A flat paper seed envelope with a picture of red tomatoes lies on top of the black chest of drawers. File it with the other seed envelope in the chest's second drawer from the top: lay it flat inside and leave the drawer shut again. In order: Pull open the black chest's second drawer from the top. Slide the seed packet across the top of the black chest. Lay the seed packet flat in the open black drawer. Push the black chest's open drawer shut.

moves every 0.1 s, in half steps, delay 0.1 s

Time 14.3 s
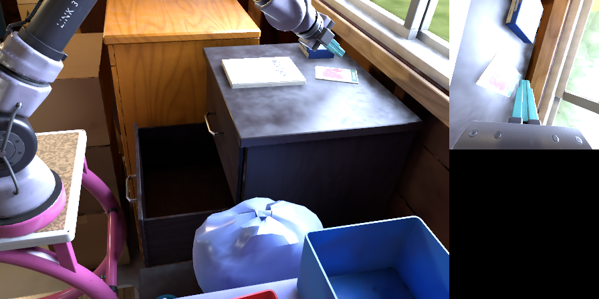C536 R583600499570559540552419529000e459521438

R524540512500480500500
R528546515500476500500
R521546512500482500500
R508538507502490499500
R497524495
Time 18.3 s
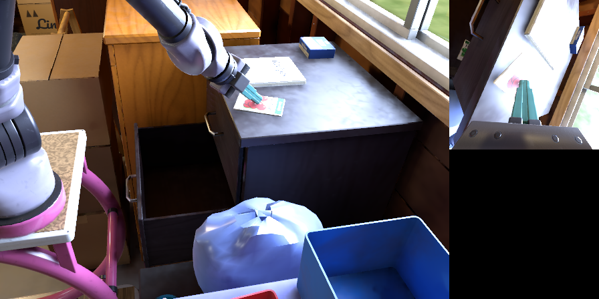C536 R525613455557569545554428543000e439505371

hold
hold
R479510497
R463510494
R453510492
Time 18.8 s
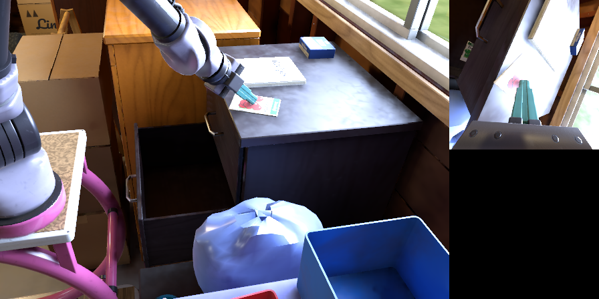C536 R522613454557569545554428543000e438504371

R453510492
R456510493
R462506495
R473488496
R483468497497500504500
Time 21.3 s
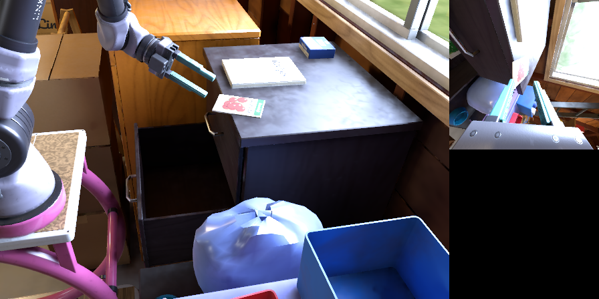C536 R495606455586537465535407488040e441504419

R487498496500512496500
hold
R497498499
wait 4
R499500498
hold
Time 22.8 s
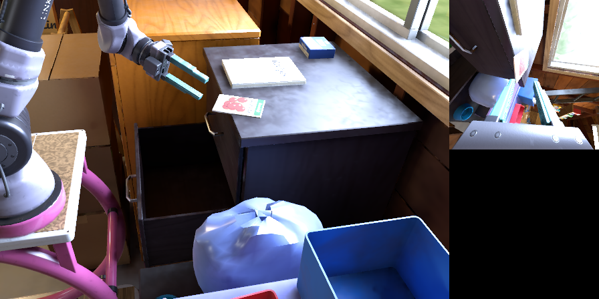C536 R493607454585531457527405486040e442506426

R504534496487500473500
R513532494487500475500
R520524490489498479500e527550563
R531512482492500484500e529534530
R538502478493500490500e527520504
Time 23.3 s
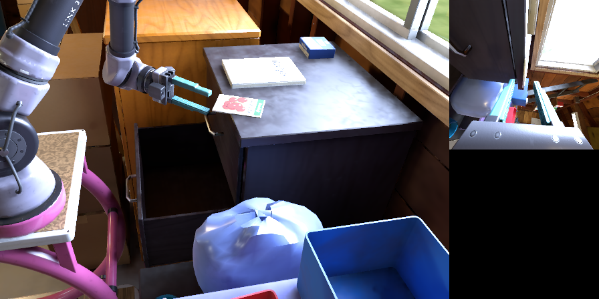C536 R497615452589508456507400497040e450519445

R540496478496500493500e525512492
R535498480497500495500
R521498489498500496500
hold
hold
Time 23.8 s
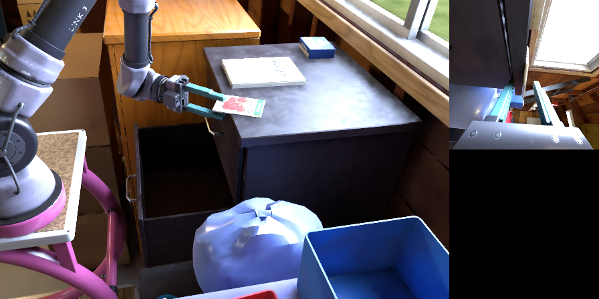C536 R505615448589502455502400500040e456523445

R497498499500500500466
hold
hold
hold
hold
hold
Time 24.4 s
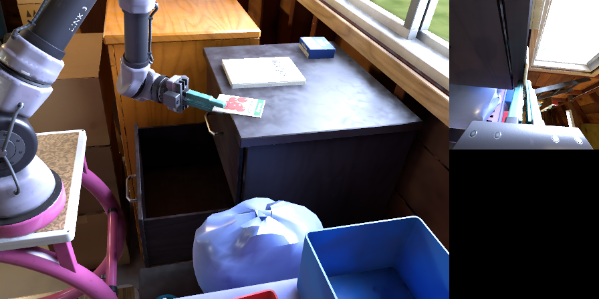C536 R505615448589502455502400500005e456523445

R495496498
R480482496500500500497
R463466494
R438456493504504503500e447456484
R416458493507510505508e434454484
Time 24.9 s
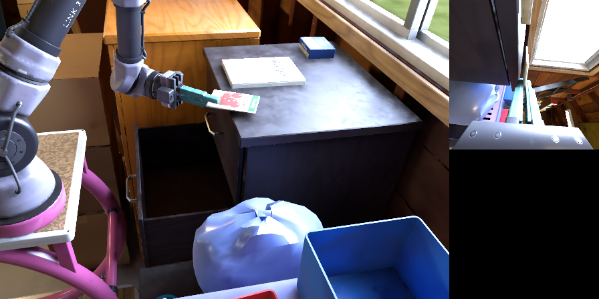C536 R500611447589502455502400500004e452519444

R396472498511516508500e428460496
R390494504515522512500e436472506
R400526510517526521500e462490514
R418552515517526525500e493508521
R441576521518524527500e524524526
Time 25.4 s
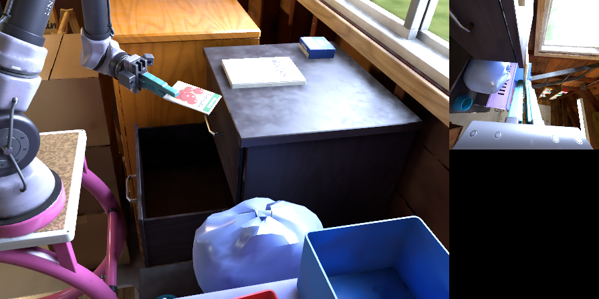C536 R475610448580518443513402487004e437511443

R458590523519522529500e545536527
R473600527518522531500e561546523
R480602532517520534500e568550520
R485604537519518533500e574556514
R485604541521518532500e577562511
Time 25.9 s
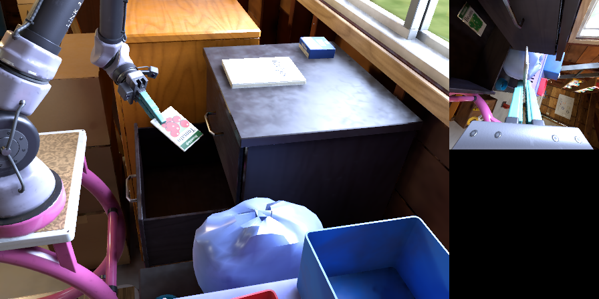C536 R467635455559547434534412468004e448521450

R489604546520518530500e580568507
R493602548520518530500e580574502
R494602550520516530500e580578498
R497596551519514529500e573578494
R497578542516512523500e559566493
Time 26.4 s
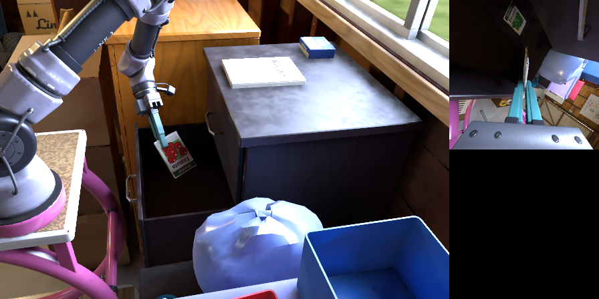C536 R465659466535568436548428450004e468539453

R497554530513508516500e540548491
R496526515507504510500
hold
hold
hold
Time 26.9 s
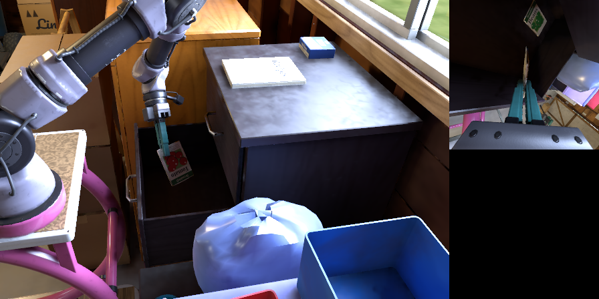C536 R464672473521577440554440441004e477551452

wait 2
Re478482513
Re457466526
Re445460532
Re443462533
Re448468531
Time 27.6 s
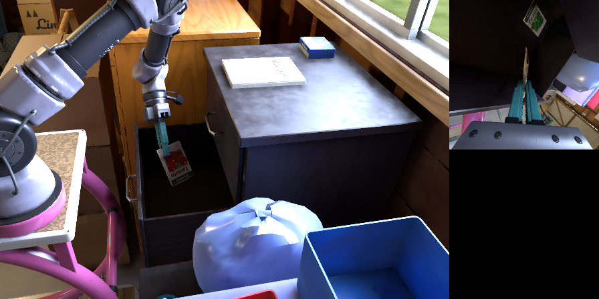C536 R464672473521577440554440441004e470545456

hold
hold
hold
hold
R506518490503500501500
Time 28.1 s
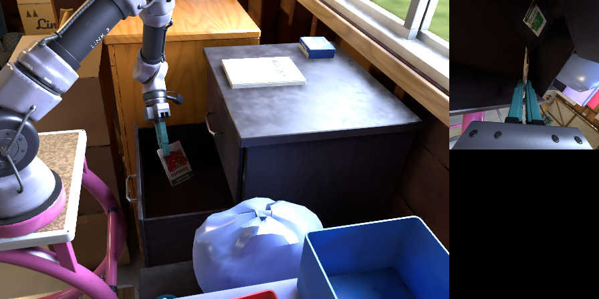C536 R464672473521577440554440441004e464541460

R515540481504500503500
R525564470506500504500
R529578465507500505500
R532582461507500505500
R531578464506500504500e550556484
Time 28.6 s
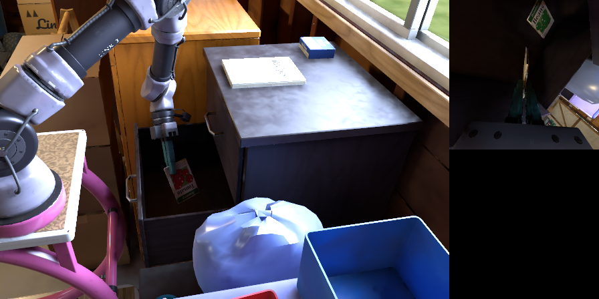C536 R470686467518580443555444439004e471548459

R529568468505500502500
R524558472
R518546478503500501500
R513534482503500501534
R506518490
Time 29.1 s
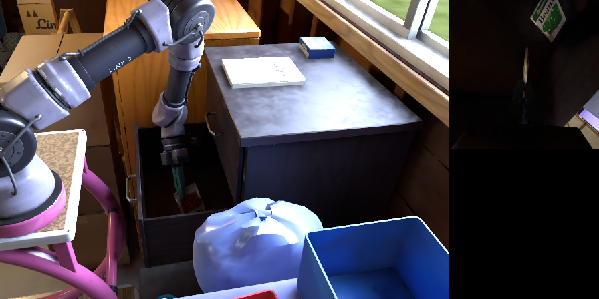C536 R477703459516582445556447437004e480561456

hold
hold
R499498498
hold
R498500501
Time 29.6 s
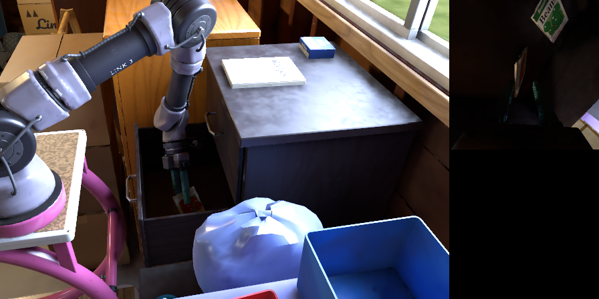C536 R477704458516583446556447436038e481563456

R491512509504500503500
R482528518507500505500
R478538522509500509500e518534495
R475540526513500512500
R478538522513500512500
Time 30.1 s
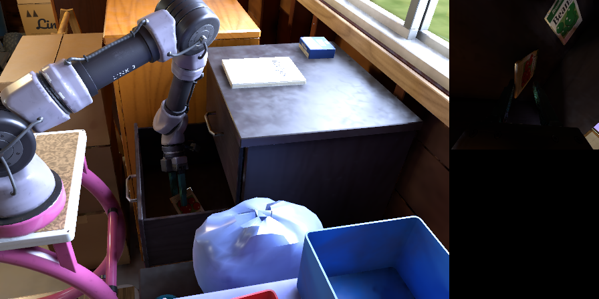C536 R474711462512586450559453434038e483567456

R479536522514500511500
R481530521512500510500
R482524518511500508500
R481512521
R480502519
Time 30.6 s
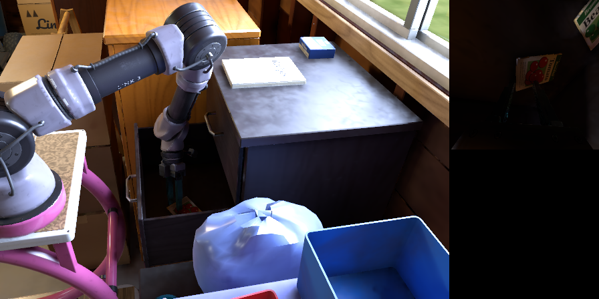C536 R469719468504591459562465430038e487575454

R485496514
hold
R499498498
hold
hold
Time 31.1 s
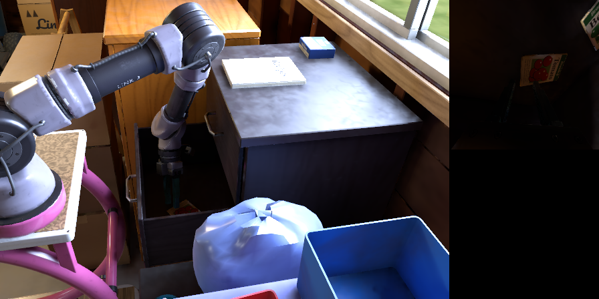C536 R467719470504591459562466430038e486575456

hold
R496476504e500486491
R495450512
R496422518499498498500
R498404519498498496500
R498390519496496493500e467412488
